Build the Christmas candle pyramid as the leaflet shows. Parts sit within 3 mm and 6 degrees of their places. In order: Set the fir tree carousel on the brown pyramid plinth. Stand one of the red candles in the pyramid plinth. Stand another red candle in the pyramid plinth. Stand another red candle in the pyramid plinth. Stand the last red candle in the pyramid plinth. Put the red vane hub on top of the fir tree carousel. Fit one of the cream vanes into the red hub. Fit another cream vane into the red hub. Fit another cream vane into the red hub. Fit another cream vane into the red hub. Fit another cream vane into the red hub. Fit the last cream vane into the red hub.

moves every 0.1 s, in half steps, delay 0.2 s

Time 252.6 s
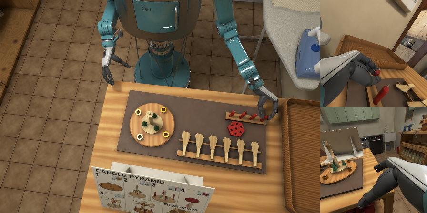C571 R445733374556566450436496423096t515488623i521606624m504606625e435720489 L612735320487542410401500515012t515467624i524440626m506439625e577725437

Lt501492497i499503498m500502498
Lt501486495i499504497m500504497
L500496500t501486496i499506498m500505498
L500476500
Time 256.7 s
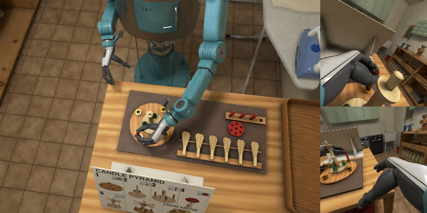C571 R445733374556566450436496423096t515488623i521606624m504606625e435720489 L471725299409542508509500600008t515465624i524442625m506441625e551701383

L500510500
L500510500
L500512500
L500514500
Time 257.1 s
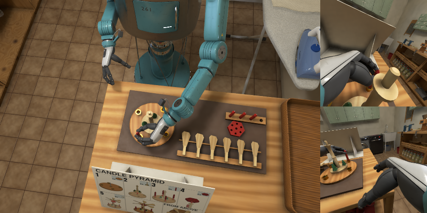C571 R445733374556566450436496423096t515488623i521606624m504606625e435720489 L471727299413549508509499600008t515465624i524442625m506441625e551700382

L500518500
L500522500
L500520502
L500514502
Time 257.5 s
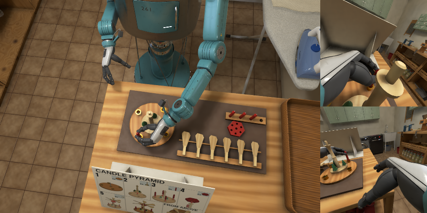C571 R445733375556566450436496423096t515488623i521606624m504606625e435720489 L471729299413548508509499600008t516465624i524442625m507441625e550700383

L500510502
hold
hold
hold
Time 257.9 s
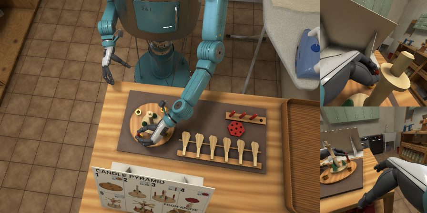C571 R445733375556566450436496423096t515488623i521606624m504606625e435720489 L471731299413548508509500600008t516465624i524442625m507441625e549700383

L500506500t500494498i499503499m500503499
L500504500t499500500i500501500m500501500
Lt500501500i500499500m500499500
Lt500501500i500498500m500498500
L500502502t500502500i500497500m500497500
Lt500502500i500497500m500497500
Lt500507500i500493500m500493500
Lt499507500i500493500
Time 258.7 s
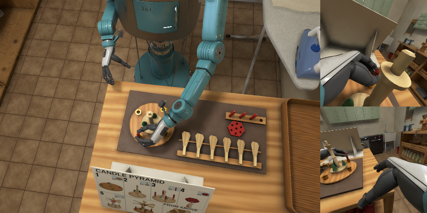C571 R445733374556566450436496423096t515488623i521606624m504606625e435720489 L471732299413549508509499600013t516467624i524440625m507439625e549701383

hold
hold
L520490498e524496497
L544478495
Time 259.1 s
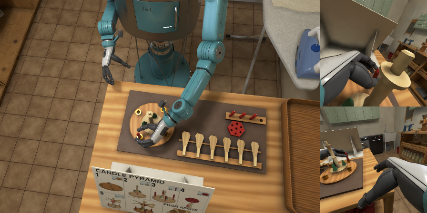C571 R445733374556566450436496423096t515488623i521606624m504606625e435720489 L471732300413548508509499600027t515474624i524432625m507432625e549701383

L562472493500496500500
L574470493502492498500
L592468489501488496500
L605466486501482496500i500499500m500499500
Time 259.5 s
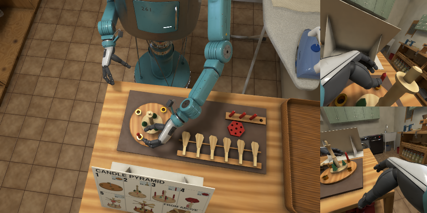C571 R445733374556566450436496423096t515488623i521606624m504606625e435720489 L479728298413549507507499600028t515475624i524432625m507432625e557700383

L612468487503478493500
L612468489503478493500t500501500
L614472497503480493500
L615476505503480493500e578484533
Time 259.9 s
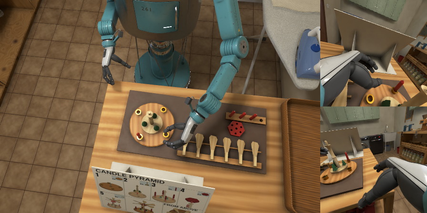C571 R445733374556566450436496423096t515488623i521606624m504606625e434720489 L501721295415552496494498600028t515475624i524431625m507431625e574699386

L616482517503478493500e580484541
L614488527503478493500t500501500i500499500m500499500
L612494536503478493500
L609500543503478493500
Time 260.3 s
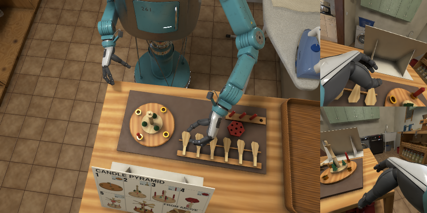C571 R445733374556566450436496423096t515488623i521606624m504606625e434720489 L529716296420557482476497597029t515475624i524431625m507431625e591696393

L608502549503480493500
L607502551503480493500
L607504551503480493500
L605504552503478493500
